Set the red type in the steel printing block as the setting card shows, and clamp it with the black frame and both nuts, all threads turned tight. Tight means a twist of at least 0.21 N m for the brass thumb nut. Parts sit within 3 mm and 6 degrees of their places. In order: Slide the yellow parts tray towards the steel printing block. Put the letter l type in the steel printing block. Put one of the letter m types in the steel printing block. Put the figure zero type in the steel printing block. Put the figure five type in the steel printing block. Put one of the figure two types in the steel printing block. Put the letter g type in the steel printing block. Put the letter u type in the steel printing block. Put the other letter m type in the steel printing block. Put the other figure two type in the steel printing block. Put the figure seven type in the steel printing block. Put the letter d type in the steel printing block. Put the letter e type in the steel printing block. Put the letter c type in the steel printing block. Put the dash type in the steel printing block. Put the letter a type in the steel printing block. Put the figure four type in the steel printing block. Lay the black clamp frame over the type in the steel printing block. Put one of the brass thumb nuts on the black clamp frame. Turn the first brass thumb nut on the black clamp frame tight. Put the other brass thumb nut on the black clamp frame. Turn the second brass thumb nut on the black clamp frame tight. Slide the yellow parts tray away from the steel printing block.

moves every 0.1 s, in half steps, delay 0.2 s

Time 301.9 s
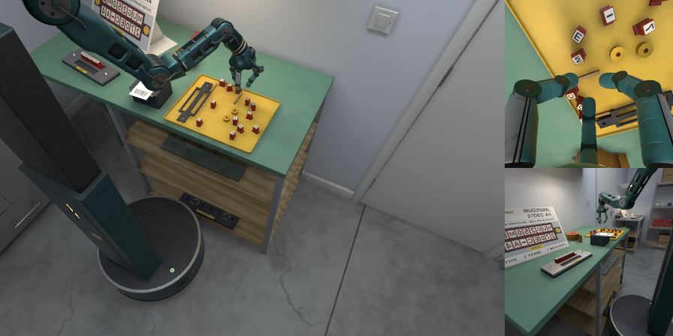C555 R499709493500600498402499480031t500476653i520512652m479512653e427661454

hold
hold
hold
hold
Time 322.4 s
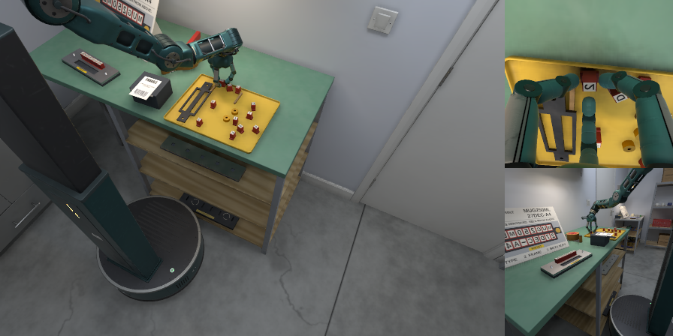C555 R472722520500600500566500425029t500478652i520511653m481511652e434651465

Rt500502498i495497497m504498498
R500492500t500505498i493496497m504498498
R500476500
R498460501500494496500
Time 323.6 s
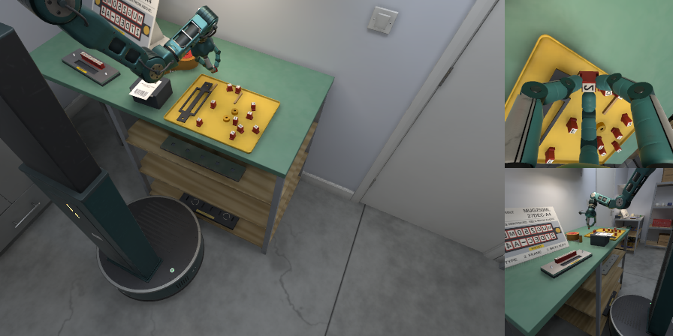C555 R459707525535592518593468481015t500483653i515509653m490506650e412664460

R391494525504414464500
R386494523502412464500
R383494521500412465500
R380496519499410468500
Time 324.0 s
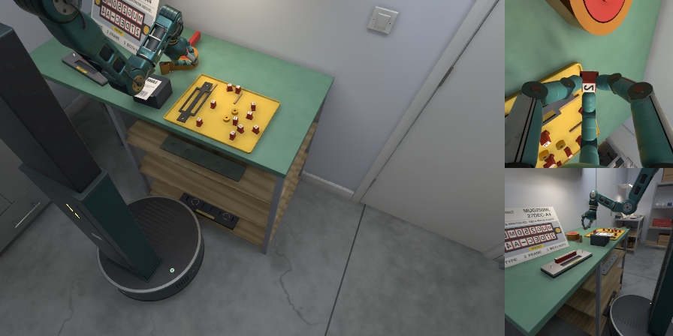C555 R435705531540578547572441536015t500483653i515509653m490506650e398670452

R377496518497410468500
R378496515497410468500
R377496513496410469500
R377496511493410468500
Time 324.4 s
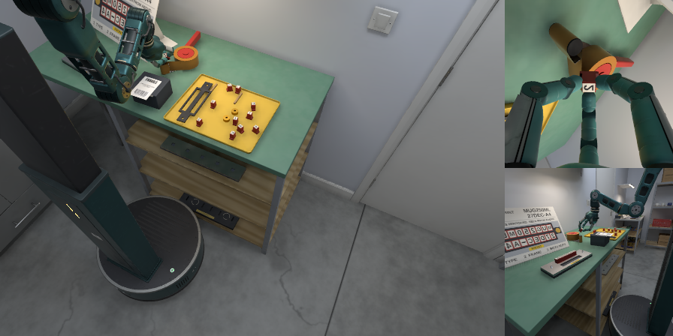C555 R408703536519571568517430569015t500483653i515509653m490506650e391672447

R377496511491410469500
R377498507489410470500
R378498504487412469500
R380498503483414466500
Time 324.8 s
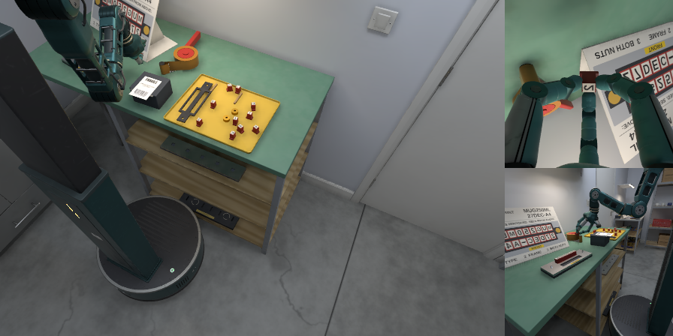C555 R380703538489574566453437562015t500483653i515509653m490506650e385671450

R381498501481414465500
R387500496475416463500
R397504492472418460500
R408508489469422457500
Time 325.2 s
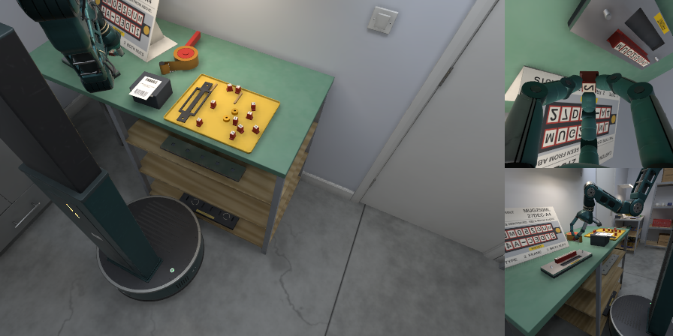C555 R350703537474589537407466516015t500483653i515509653m490506650e374666461

R425512488468424455500
R448518490473438462500
R473528492480460474500
R491526493489478485500
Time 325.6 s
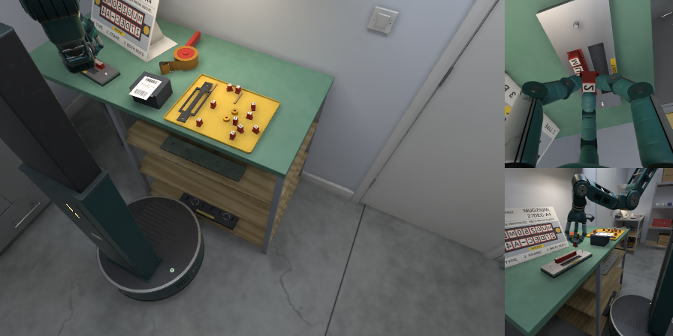C555 R335706534491599508405493471015t500483653i515509653m490506650e358656471

R498512496
hold
hold
Ri495496497
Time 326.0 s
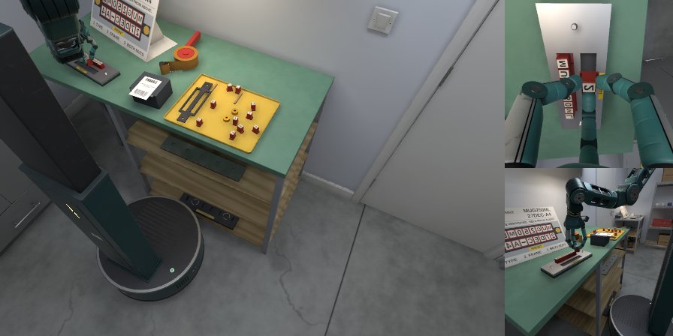C555 R333710533500600500410500457015t500483653i515509653m490506650e356654472

R506504498503500501500i495496497
R518512490505500502500i495496497
R519520488i495496498
R511526491i495496498
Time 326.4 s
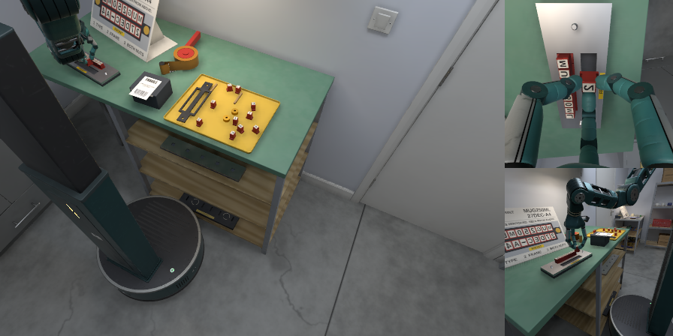C555 R334711532499600502409500458015t500483653i515509653m490506650e358656470

R504528498i495495498
R500530500i495495497
R498524501i495495497
R500518500i495495497
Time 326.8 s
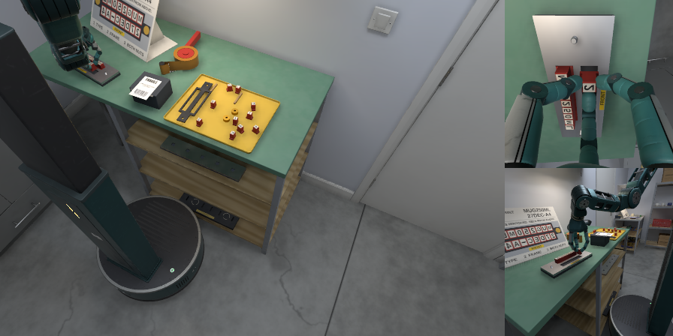C555 R336717531499600502409500458015t500483652i516509653m490506650e359657469

R502510499i495495497
R504506498i495495497
R504504498i495495498
Ri495495498
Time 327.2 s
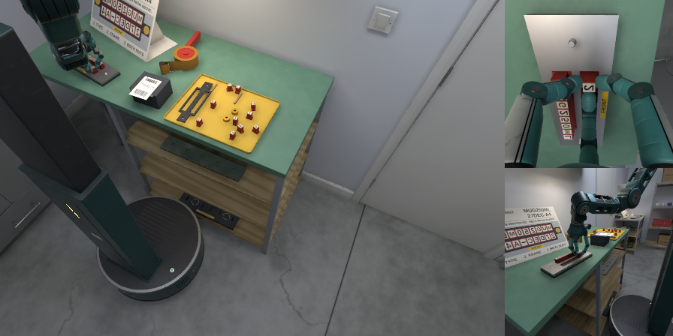C555 R336720531499600502409500458015t500483653i515509653m490506650e359657469

R502500499t500505498i495495497
Ri495495497
R500500500i495495497
Rt500502499i497498499
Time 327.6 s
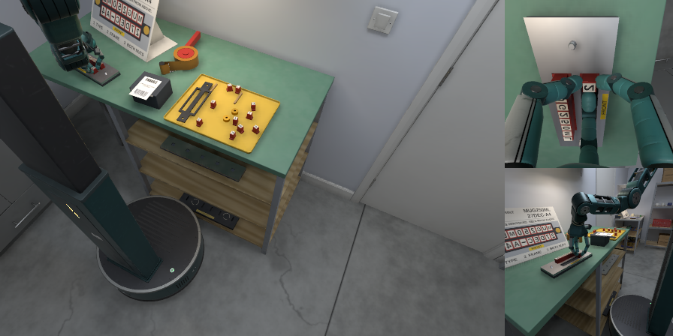C555 R336720531499600502409500458015t500483652i515509653m490506650e359658469

Rt500499500i500500501
Ri501500500m499501500
Rt500499500i501501500m498501500
Rt500498500i502501499m497502500
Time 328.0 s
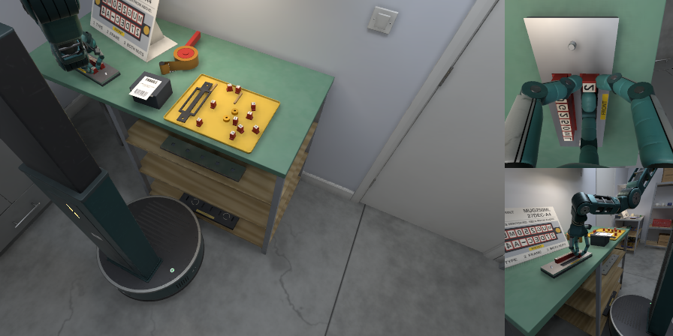C555 R336720531499600502409500458016t500482653i516509654m490506650e359658469

hold
Rt500498500
Rt500499500m497501501
Rm497502502
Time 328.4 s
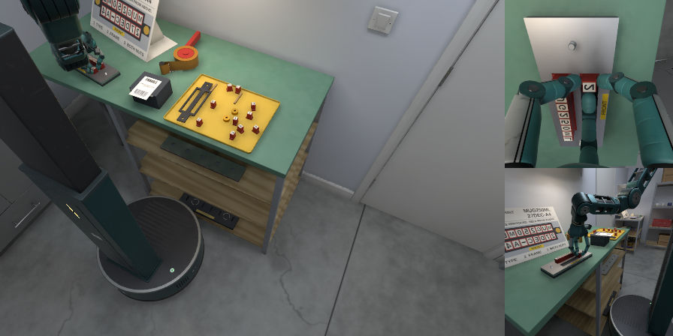C555 R336720531499600502409500458021t500479653i518510653m487507650e359658469

hold
hold
R500484500t500498500i502501500m497502500
R504466498
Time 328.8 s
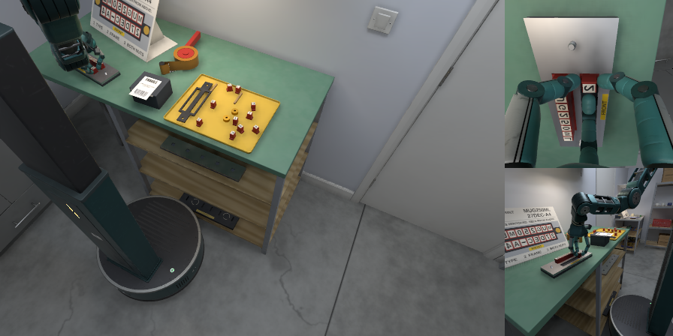C555 R336720531499600502409500458024t500479653i518511653m484509652e359658469

R518450501499500503500
R538440503497504503500m498501501
R574448505493510503500
R609468506491514499500
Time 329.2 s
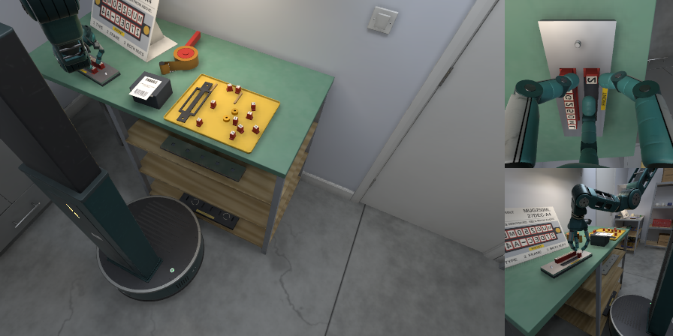C555 R340710531497600502409498459028t500477653i520512653m482511652e362659468

R625482503491516499500
R627488498493518499500
R627492492492518497500
R625496486494518496500
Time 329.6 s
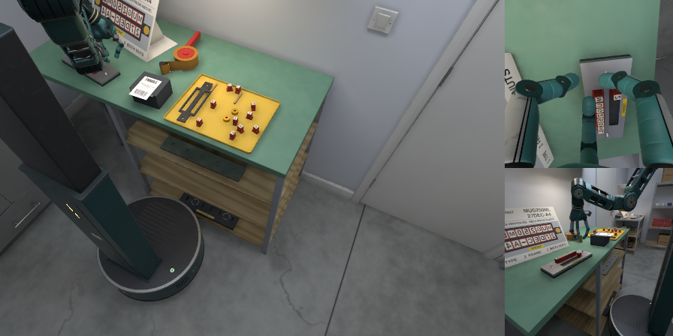C555 R366704532497600496405496470029t500477653i520512653m481511653e373662469

R623496482494520496500
R622498476494520496500
R623498472496518495500
R620498466496518495500
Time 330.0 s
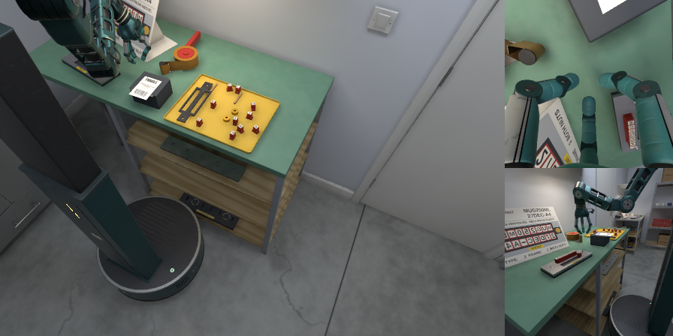C555 R397703527498600491401496487029t500477653i520512653m481511653e384664467

R618498461496520495500
R618498456496520495500
R615498449494518496500
R611500444494518496500
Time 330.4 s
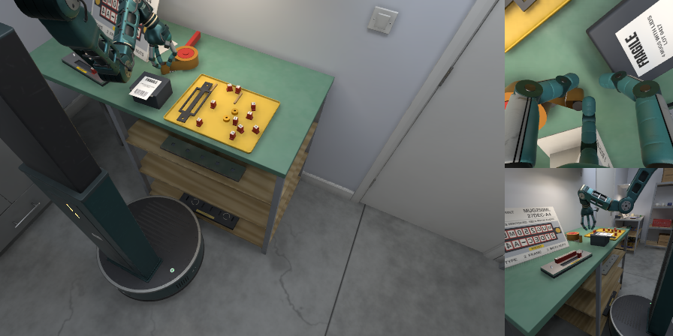C555 R423703518498599488400498501029t500477653i520512653m481511653e394666463

R609500440496518495500
R608498437497518497500
R606496433497516497500
R604498428496516495500
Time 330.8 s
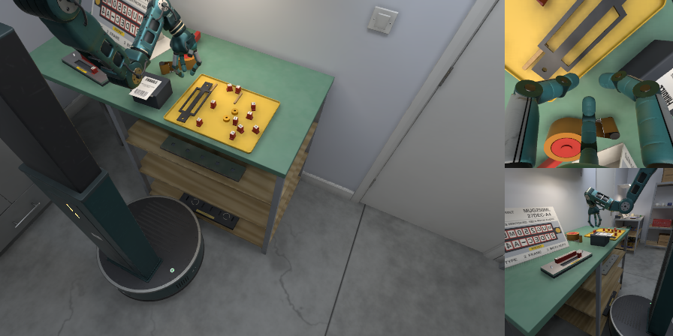C555 R445703506498599485401500513029t500477653i520512653m481511653e403667459

R601498425498514494500
R597498422498514496500
R594500419498512496500
R593504417499510498500
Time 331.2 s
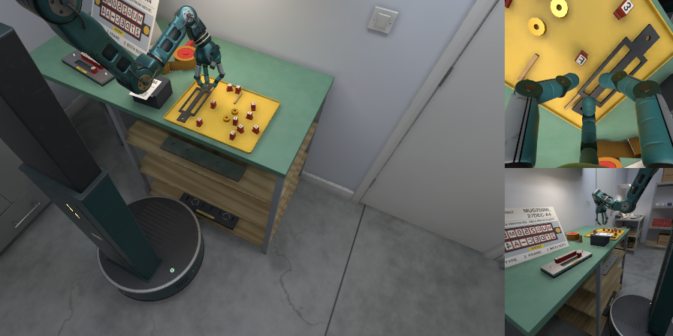C555 R467702489498599484403502525029t500477653i520512653m481511653e411667455

R588510415502508499500
R580520418504504500500
R556534443504500500500
R529540470503498501500
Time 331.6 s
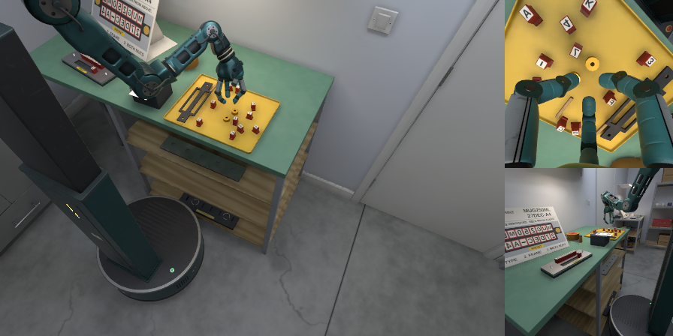C555 R487705470496599486405501531029t500477653i520512653m481511653e419666448

R509528490
hold
hold
hold
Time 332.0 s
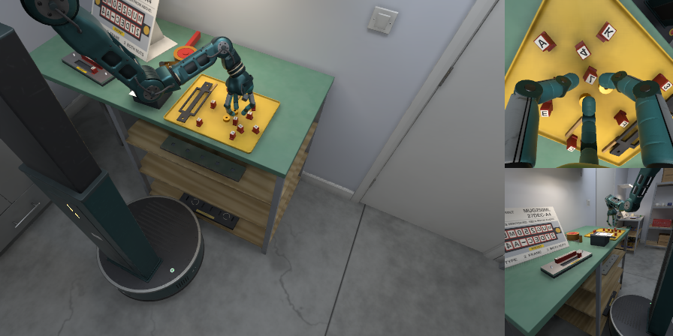C555 R490711466496599487405500530029t500477653i520512653m481511653e420666446

R500520500500498500500
R498540501
R498542501
R498536501
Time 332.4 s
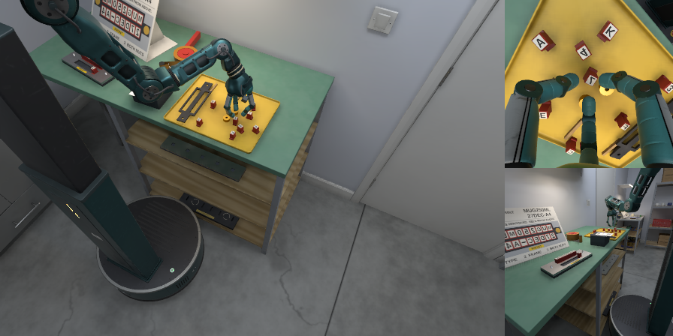C555 R490715466496599486404500529029t500477653i520512653m481511653e419666446

R498530501
R500524500
R500514500
hold
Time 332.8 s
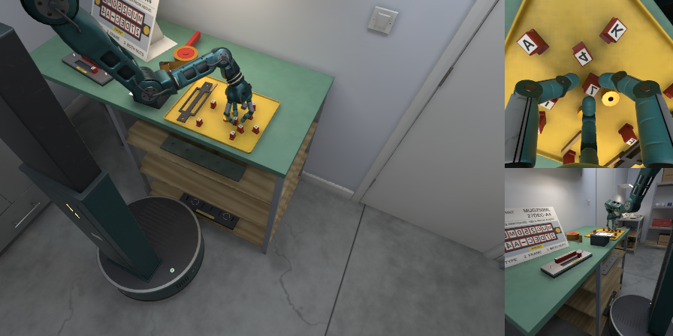C555 R490722467496599486404500529029t500477653i520512653m481511653e419667446

hold
hold
Rt500506500i495497500m505497500
Ri491495500
Rt500506500i495497500m505497500
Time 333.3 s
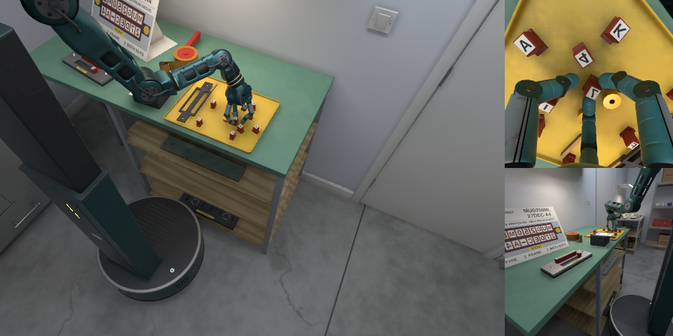C555 R490722467496599487404500529027t500478653i519511653m482511653e419667446

Rt500506500i499499500m501500500
Rt500502499i495497498m504498498
Rt500502498i493496496m506496497
hold
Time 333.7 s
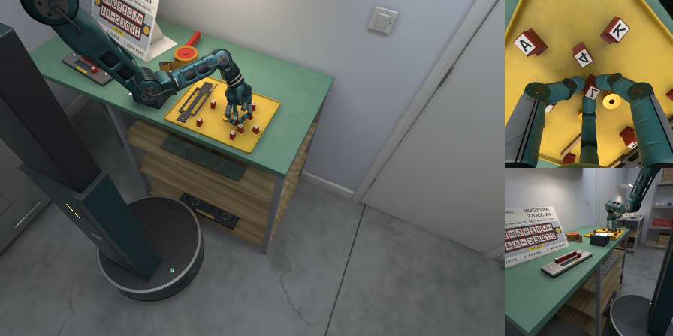C555 R490722467496599487404500529018t500486653i516509654m484509653e419667446

hold
hold
hold
hold
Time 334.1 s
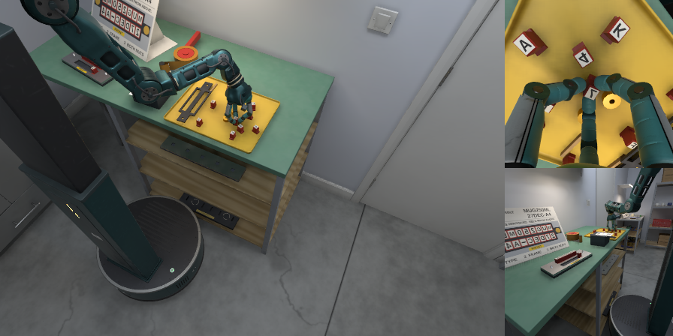C555 R490722467496599487404500529016t500487651i515508653m484509653e419667446

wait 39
R500492500
R500478500
R499460503504504498500
R496444506511514495500
